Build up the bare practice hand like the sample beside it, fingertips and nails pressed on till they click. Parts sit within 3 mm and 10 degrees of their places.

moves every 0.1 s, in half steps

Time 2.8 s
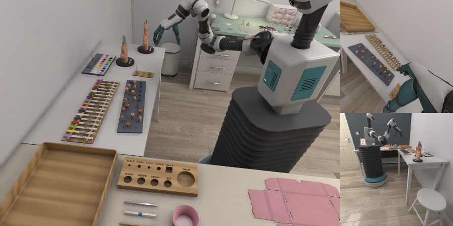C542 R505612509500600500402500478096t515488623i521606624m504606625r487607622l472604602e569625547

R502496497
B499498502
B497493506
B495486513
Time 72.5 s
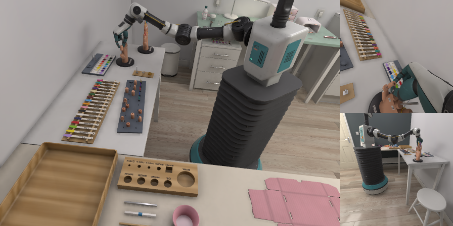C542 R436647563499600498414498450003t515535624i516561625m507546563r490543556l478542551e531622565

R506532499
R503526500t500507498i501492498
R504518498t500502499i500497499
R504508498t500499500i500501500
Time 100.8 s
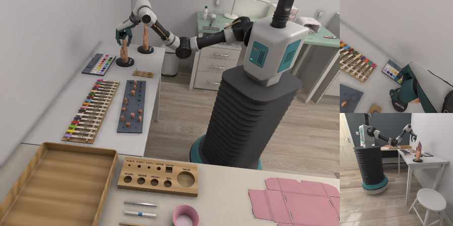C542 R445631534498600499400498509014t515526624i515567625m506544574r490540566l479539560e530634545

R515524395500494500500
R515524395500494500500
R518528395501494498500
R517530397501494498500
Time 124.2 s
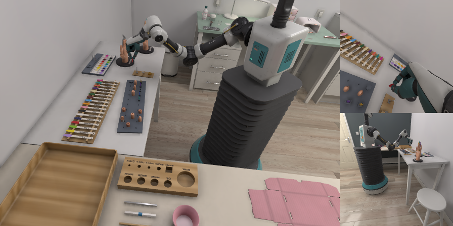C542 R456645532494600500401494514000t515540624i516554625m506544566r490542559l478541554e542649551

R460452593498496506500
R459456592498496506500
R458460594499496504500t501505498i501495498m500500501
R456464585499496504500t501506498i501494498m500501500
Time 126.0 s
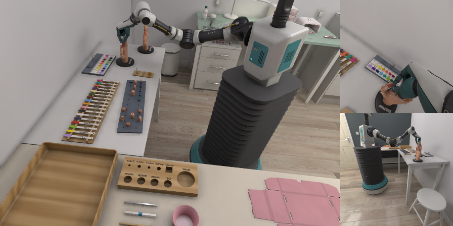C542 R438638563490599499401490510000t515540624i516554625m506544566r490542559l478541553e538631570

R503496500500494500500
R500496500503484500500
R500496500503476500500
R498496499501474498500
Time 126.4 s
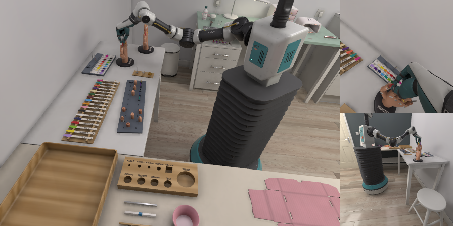C542 R438639563491600499400491498000t515540624i516554625m506544566r490542559l478541553e538630571

R498496499500478500500
R498496499
R500502500
R501506498
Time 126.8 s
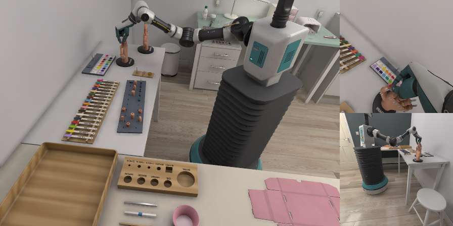C542 R437639563491600498401491491000t515540624i516554625m506544566r490542559l478541553e538628572

R503508500
R503508500
R503504500
R503496500t501505499i501494498l500500501
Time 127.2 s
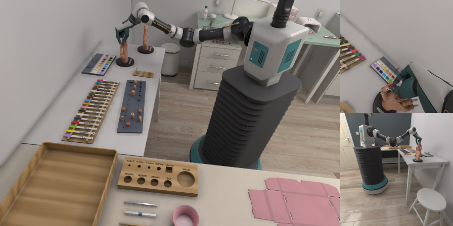C542 R437641563490600498401490491000t515540624i516554625m506544566r490542559l478541553e538629572

Rt501506498l501500500
Rm500500499r500500499l500500499
Ri501493498
R504496498m500501498
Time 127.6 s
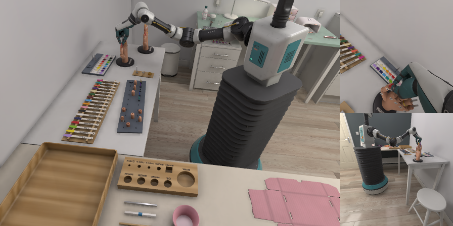C542 R437640563491600498401491491000t515541624i516554625m506544565r490542558l478541552e538629572

hold
Ri501494498r500501499
R504498498500508500500t501509498i501492497
R504500498500520500500t501509497i501491496m500500499r500501499l500501499
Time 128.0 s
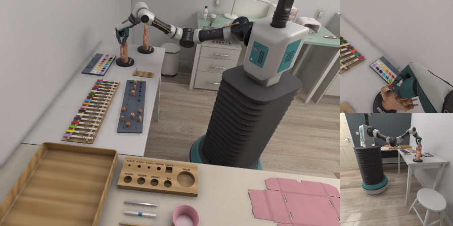C542 R437640563491600498401491495000t515541624i516554625m506545564r490543557l478541552e538629571

R504504498500520500500t501510497i502490496
R503508500t501512496i502488495r500500499
R503512500t502514495i503485494
R503518500t502516494i503483493
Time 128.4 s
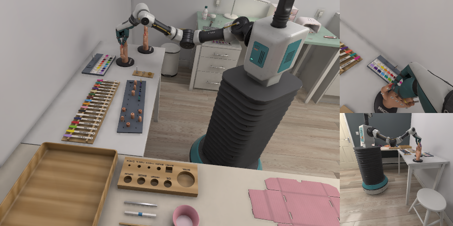C542 R437641563490599499401490501000t515542624i517554625m506545563r490543556l478542551e538631570

R503518500t503518492i504481491
Rt503520491i504478489
R501510498
R501500498i504478490
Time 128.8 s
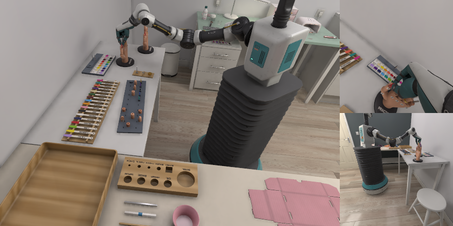C542 R437641563490599499401490501000t515542623i516554625m506545563r490543556l478542551e538631570

R501494498
R501490498
hold
R504490498t502516494i502482492m500500499
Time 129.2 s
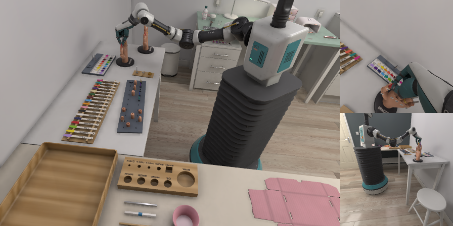C542 R437641563491600499400491501000t515542624i518553625m506545563r490543556l478542551e538630570

R504492498502500501500t502515494i502483492
R504492498t502517493i501480491
Rt502519491
Rt503511495i497490494
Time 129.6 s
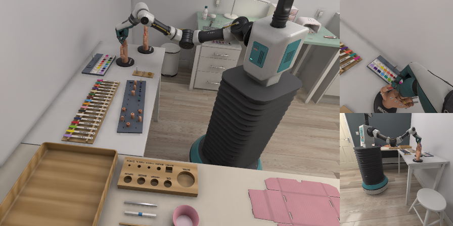C542 R437640562491600500400491501000t509552619i518545622m506545562r490543556l478542551e538631569

Ri501488493
hold
Rt508509496i501489494m500500501
R504498501t507501500i500497498m500500502r500499502l501500501
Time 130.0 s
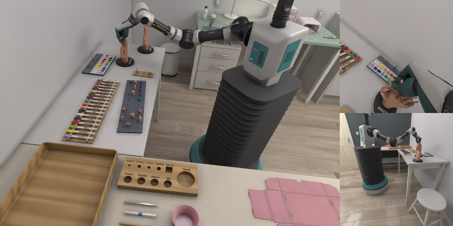C542 R437640562491600500400491501000t509552619i519544622m506545562r490543556l478542551e538630570

R504500501t506488503i498509502m500499507r500498506l501498505
Rt506481505i497517504m500498510
Rt506482504i498517504m500499508
Rm500500505r500500502l500500502
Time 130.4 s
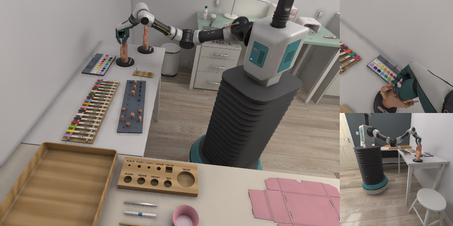C542 R437641563491600500400491501000t513536623i517559625m506543572r490541562l479540556e538631570

Rt504492502r500500502l500500502
R502496497i499502501r500500502
Rm500500501r500500502l500500502
R508494496i499500500r500500502
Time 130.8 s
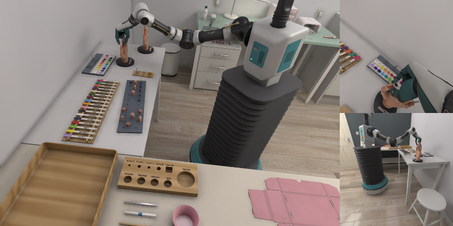C542 R437641562491600500400491501007t515531624i516563626m506544574r490541565l478540559e538631570

R514490495t500503500i500496500l501499501
R514490495t500505500i501493500
R508496496t500505500
R504500498t500504500i501493499
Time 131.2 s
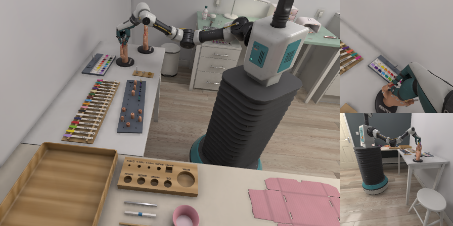C542 R439640562491600500400491501000t515536624i516556626m506544574r490541566l479539559e539631571

Rt500504500i500494499
Rt500504500i500498499
Rt500505500
Rt500505498i501493498m500500499
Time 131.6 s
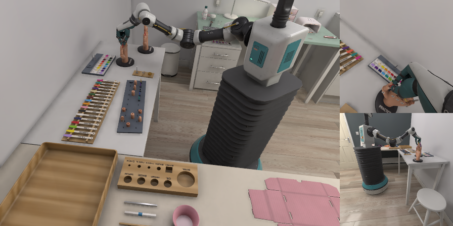C542 R439640562491600500400491501000t515539625i516555626m506544574r490541566l479539559e539631571

Rt502513495i503484494m500500497r500500498l500501498
Rt503519491i505475489r500500497l500500497
Rt502521491m500500497
Rt503521491i504477489m500500497r500500497l501500497
